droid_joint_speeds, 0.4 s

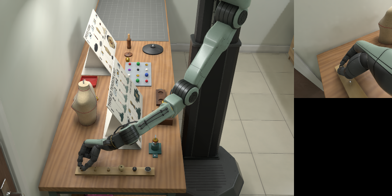R joints 49 35 52 -46 -55 119, 495 -665 40, 44 -49 -75, -74 -67 0, 4, tips 21 40 149, 22 71 151, 8 54 76, -14 51 67. Torso joints 649. Base. Camera 1485 -431 1163, -79 3 -61, 3 100 2

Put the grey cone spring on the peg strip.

[0.00, 0.01, -0.06, -0.03, 0.03, 0.04, 1.00, 0.000, 0.000, 0.000, 0.000, 0.000, 0.000, 0.000, 0.000, 0.000, 0.000, 0.000, 0.000, 0.000, 0.000, 0.000, 0.000]
